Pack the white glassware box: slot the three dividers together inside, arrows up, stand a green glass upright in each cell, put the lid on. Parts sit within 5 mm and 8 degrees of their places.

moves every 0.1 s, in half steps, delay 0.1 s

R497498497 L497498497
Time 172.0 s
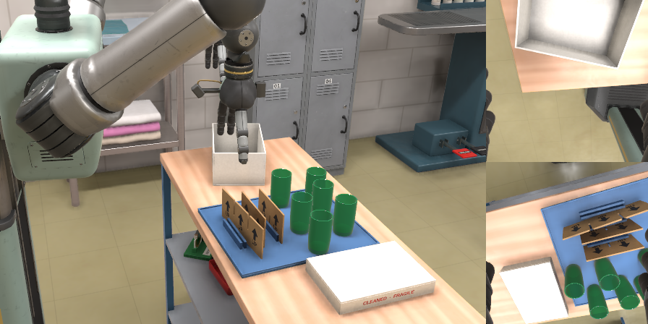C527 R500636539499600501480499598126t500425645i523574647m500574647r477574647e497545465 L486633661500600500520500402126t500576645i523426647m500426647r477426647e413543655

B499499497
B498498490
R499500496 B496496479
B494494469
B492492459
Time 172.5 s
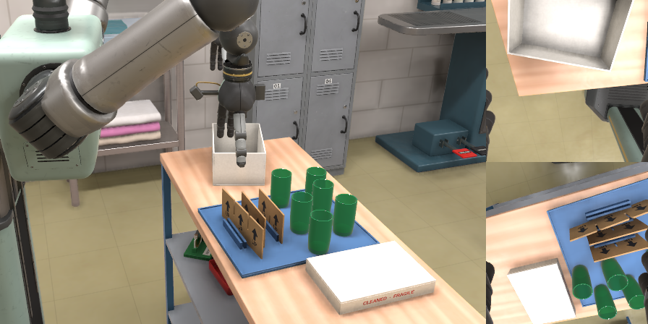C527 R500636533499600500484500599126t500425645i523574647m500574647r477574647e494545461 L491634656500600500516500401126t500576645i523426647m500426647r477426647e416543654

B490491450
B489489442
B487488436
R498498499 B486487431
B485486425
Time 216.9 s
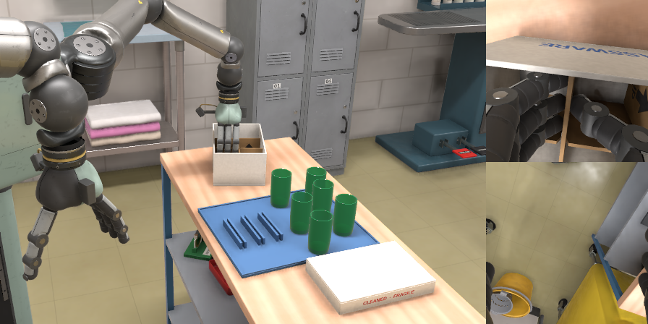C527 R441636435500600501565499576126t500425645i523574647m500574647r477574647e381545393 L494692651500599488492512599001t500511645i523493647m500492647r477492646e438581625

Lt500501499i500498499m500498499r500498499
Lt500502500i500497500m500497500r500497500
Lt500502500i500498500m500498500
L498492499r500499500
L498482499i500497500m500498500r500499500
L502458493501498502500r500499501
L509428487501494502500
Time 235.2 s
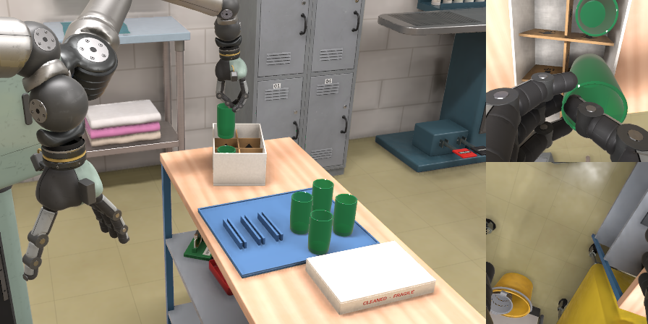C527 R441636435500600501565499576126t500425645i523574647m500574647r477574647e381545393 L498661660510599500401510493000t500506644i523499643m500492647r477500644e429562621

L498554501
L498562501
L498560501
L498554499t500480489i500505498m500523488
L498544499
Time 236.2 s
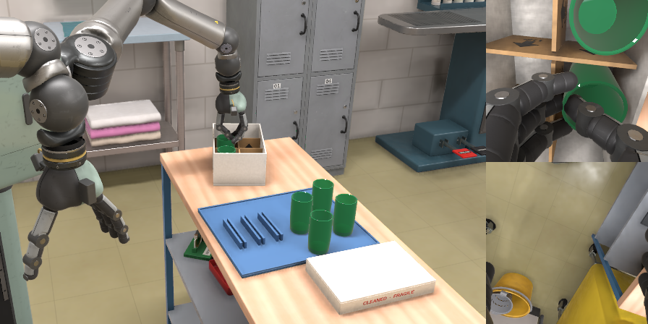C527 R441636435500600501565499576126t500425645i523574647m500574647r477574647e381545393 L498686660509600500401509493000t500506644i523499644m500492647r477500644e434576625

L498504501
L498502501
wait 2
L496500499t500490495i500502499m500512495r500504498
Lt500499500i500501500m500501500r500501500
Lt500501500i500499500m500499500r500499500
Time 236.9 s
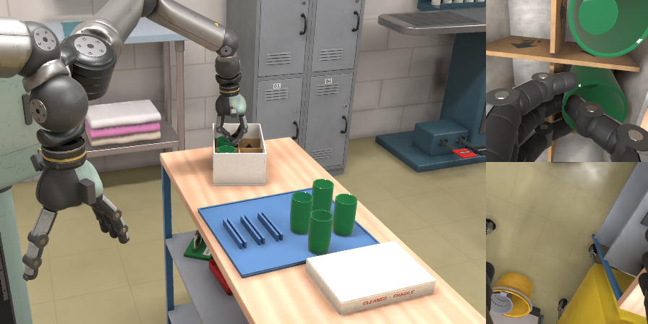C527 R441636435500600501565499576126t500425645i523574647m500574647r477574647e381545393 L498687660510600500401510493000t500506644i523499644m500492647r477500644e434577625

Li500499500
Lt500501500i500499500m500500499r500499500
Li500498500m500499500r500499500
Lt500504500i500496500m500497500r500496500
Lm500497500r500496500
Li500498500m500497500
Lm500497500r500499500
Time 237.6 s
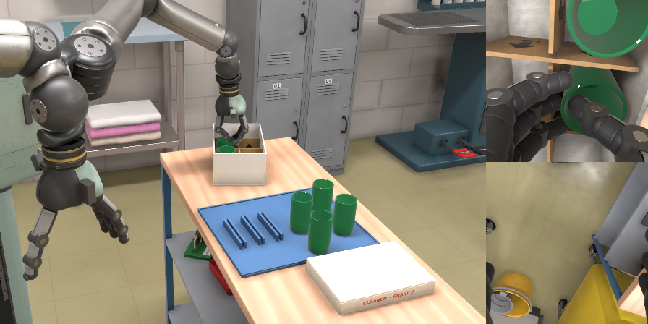C527 R441636435500600501565499576126t500425645i523574647m500574647r477574647e381545393 L498687660509600500401509493005t500511644i523494644m500488647r477495644e434577625

Lm500497500e505492496
Lt500500499e516480491
Lt500499500e525470487
Le527472486
Le527472484
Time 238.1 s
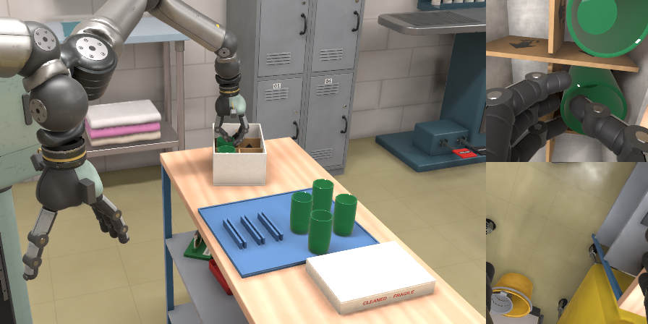C527 R441636435500600501565499576126t500425645i523574647m500574647r477574647e381545393 L498687660509600500401509493007t500511644i523494644m500486646r477495644e437573624

Lm500500501e529474484
Le531476483
Lm500500501e531480483
L496492501e524478483
L498478499e511478487
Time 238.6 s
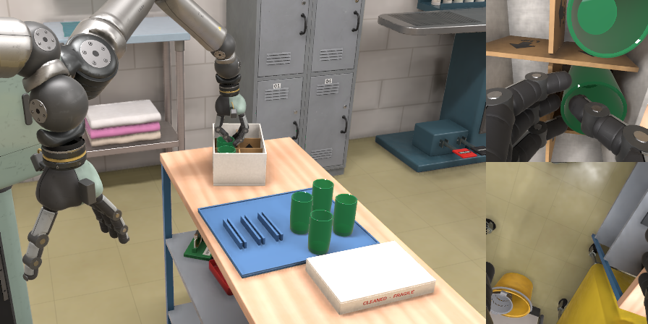C527 R441636435500600501565499576126t500425645i523574647m500574647r477574647e381545393 L498687660509600500401509493006t500511644i523494644m500487647r477495644e445566619

L502458493t500501500i500498501m500501500r500497501
L515436481t500502501i500496502m500502500r500495502
L532430464t500502500i500495502r500495502
L552446442500498500500r500496501
L565470428
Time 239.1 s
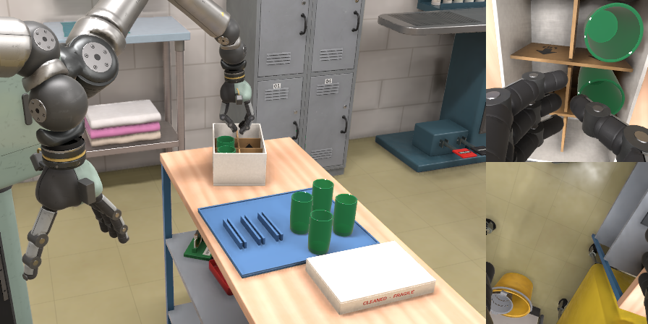C527 R441636435500600501565499576126t500425645i523574647m500574647r477574647e381545393 L503674654510600501401510493007t500512645i523491646m500488647r477490646e445557615

L572486424499498498500t500501500
L572494424i500499501
L570498422
L571498420e550514484
L571500420498498501500e555516481
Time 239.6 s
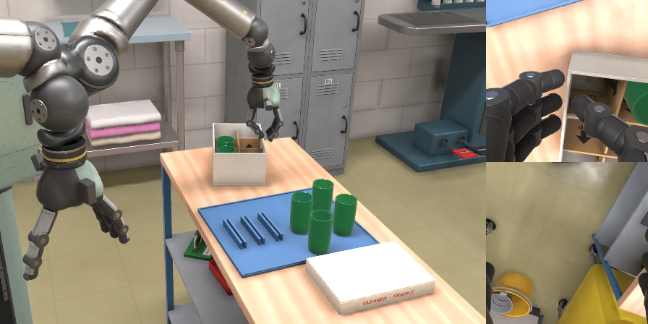C527 R441636435500600501565499576126t500425645i523574647m500574647r477574647e381545393 L523671633510599501401510492007t500513645i523489647m500488647r477489646e453556611

L570500422
L572500424499498498500
L570498424
L570498424499498498500
L572500422
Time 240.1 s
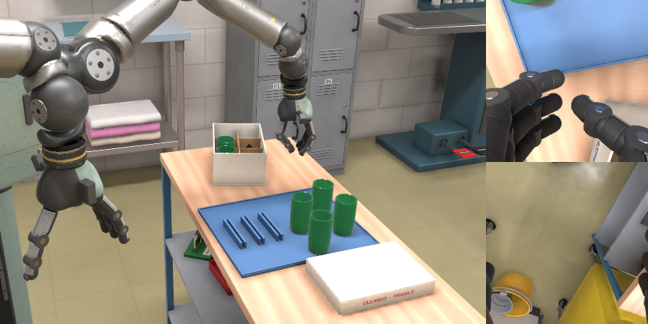C527 R441636435500600501565499576126t500425645i523574647m500574647r477574647e381545393 L544671612510599500401510490007t500513645i523488647m500488647r477489646e467562606

L570504424e561542466
L567508427499498498500e562542462
L555512437
L543516453
L525520472
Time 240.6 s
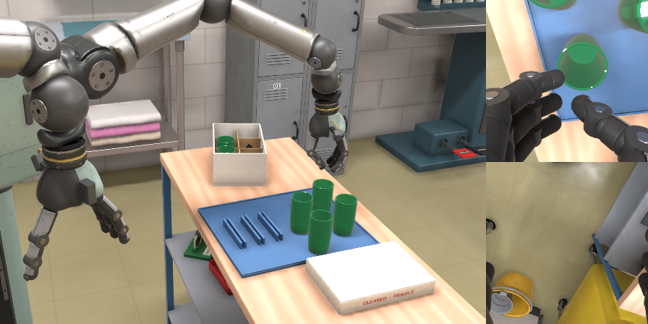C527 R441636435500600501565499576126t500425645i523574647m500574647r477574647e381545393 L562674594510599500401510489007t500513645i523488647m500488647r477489646e482573598

L510516485
L502508493
hold
hold
hold
L496496499
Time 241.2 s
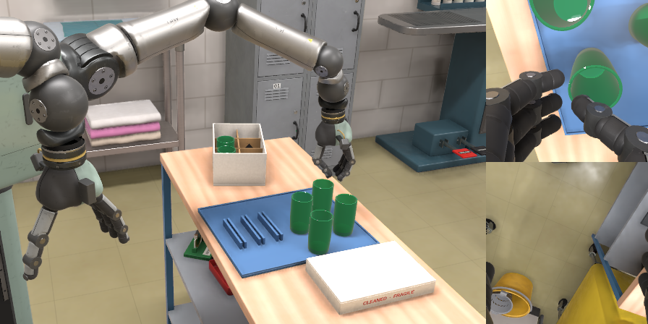C527 R441636435500600501565499576126t500425645i523574647m500574647r477574647e381545393 L565677591511599500401511489007t500513645i523488647m500488647r477489646e487577595

L496500499t500503501i500497500m500498500r500497501
L497508497t500504501i500496500m500496500r500496501
L499518496502500499500t500504500
L498526499
L498528499r500499500
L496520501
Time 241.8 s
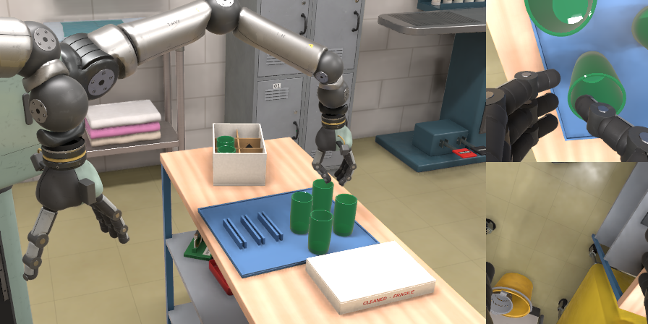C527 R441636435500600501565499576126t500425645i523574647m500574647r477574647e381545393 L565681590511599501401511489014t500517645i523485647m500485647r477485647e488578594

L496510501
hold
L496498499
hold
hold
hold
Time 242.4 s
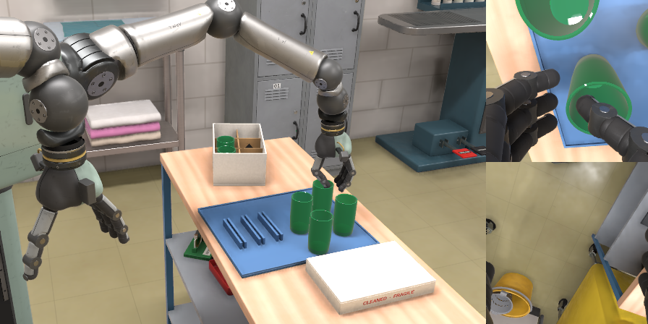C527 R441636435500600501565499576126t500425645i523574647m500574647r477574647e381545393 L565685590511599501401511489015t500517645i523485647m500484647r477485647e489580594

hold
L494496502
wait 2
Li500501499m500502499r500502499
Lt500496500i500505499m500506499r500505499
Lt500495500i500505500r500505500
Lm500505500r500504500
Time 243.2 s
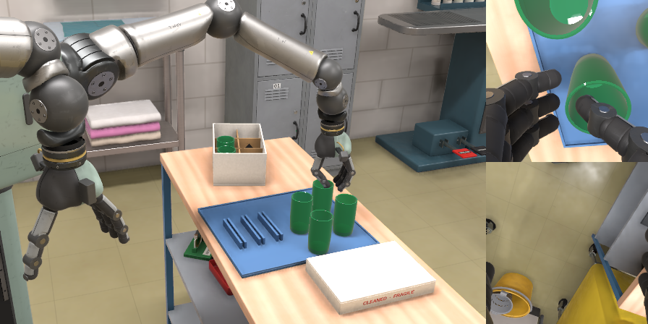C527 R441636435500600501565499576126t500425645i523574647m500574647r477574647e381545393 L565685590511599501401511489011t500516645i523487646m500487646r477488646e488580594

Lt500495500i500504500m500504500r500504500
Lt500495500i500505500m500504500r500505500
Lt500495500i500505500m500505500r500505500
Lt500500501i500505500r500504500
Lt500493496i500502498m500503498r500502498
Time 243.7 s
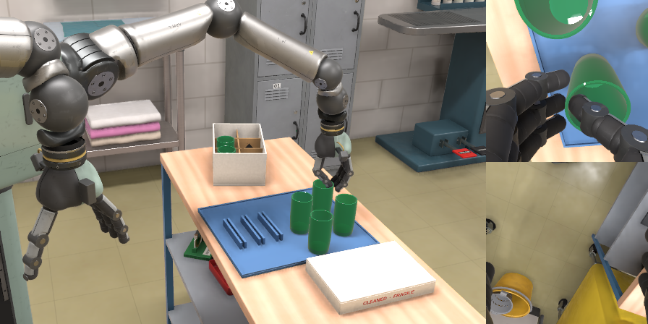C527 R441636435500600501565499576126t500425645i523574647m500574647r477574647e381545393 L565685590511599501401511489000t500510645i523493647m500492647r477494647e488580594

Lt500484491i500506496m500508495r500506496
Lt500475485i500510494m500513493r500510494
L496486499t500478487m500515493
L494474500m500518492r500507497
L494452502i500507497
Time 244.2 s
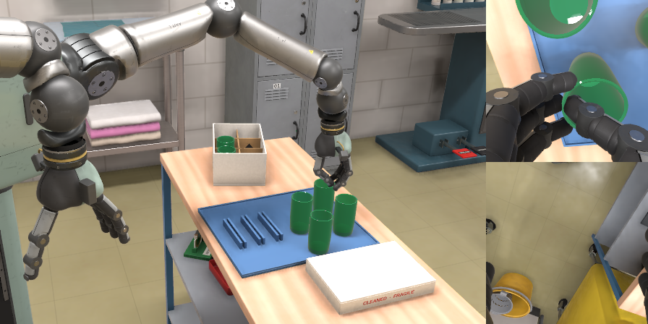C527 R441636435500600501565499576126t500425645i523574647m500574647r477574647e381545393 L565684590511599501401511489000t500506643i523499643m500491646r477500643e488580594

L491434507500502500500
L480418518500506500500e475452509
L467412532500508500500
L454416550500512500500
L444432566501516502500
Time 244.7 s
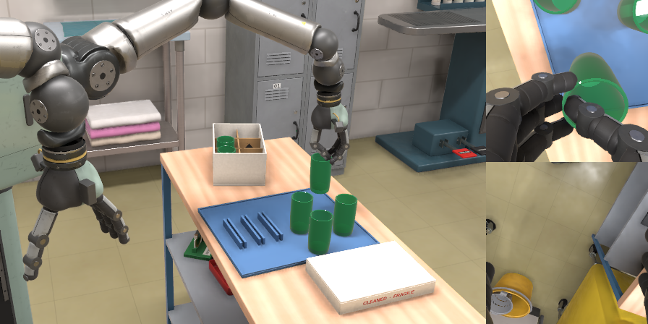C527 R441636435500600501565499576126t500425645i523574647m500574647r477574647e380545393 L561665595512599500401512493000t500506643i523499644m500491646r477500643e482570598

L437454574501518502500
L435468578500518500500
L431480581500518500500
L429488582501520502500
L429494582501520502500e456474512
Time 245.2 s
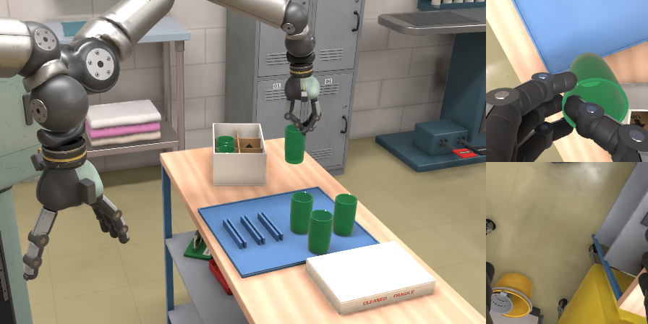C527 R441636435500600501565499576126t500425645i523574647m500574647r477574647e381545393 L544656616512599498401512510000t500506643i523499644m500492646r477500643e465559606

L431496581500520500500
L430496584500520500500t500481489i500508496m500519491
L431498581500520500500
L432498583502520499500
L431498581502520501500
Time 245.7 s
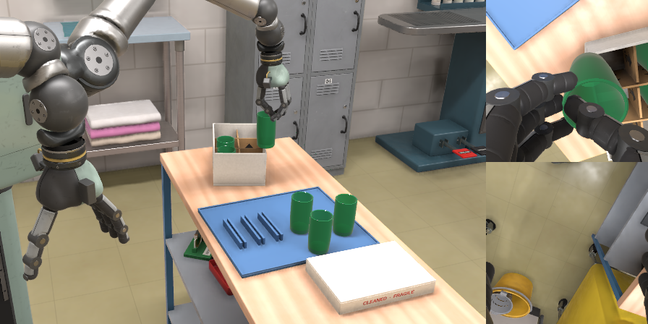C527 R441636435500600501565499576126t500425645i523574647m500574647r477574647e381545393 L525656639511599496405512529000t500506643i523499644m500492646r477500643e452554610

L429498582501518502500
L431498581500518500500
L433498581500520500500
L432498583500520500500
L438498575502518499500
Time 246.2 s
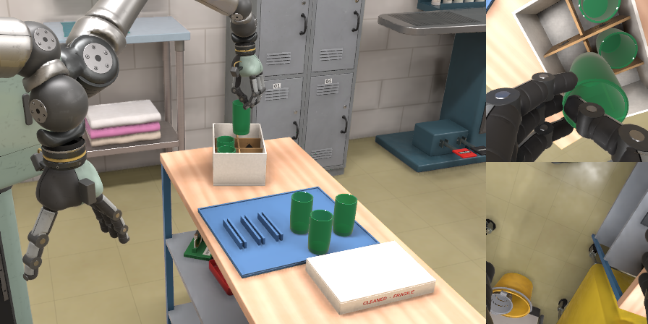C527 R441636435500600501565499576126t500425645i523574647m500574647r477574647e381545393 L507657661510599494412512546000t500506643i523499644m500492646r477500643e446554613

L445498563502516499500
L459498547501512502500
L471496531501508502500
L484496517
hold
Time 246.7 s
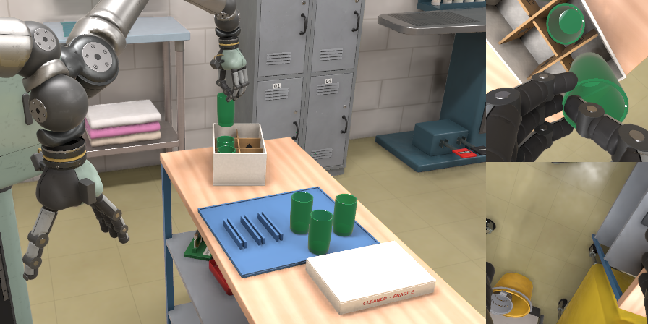C527 R441636435500600501565499576126t500425645i523574647m500574647r477574647e381545393 L496657675509599493418511556000t500506643i523499644m500492646r477500643e444557615

hold
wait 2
L498498499
hold
L498498499t500482490r500507497
hold
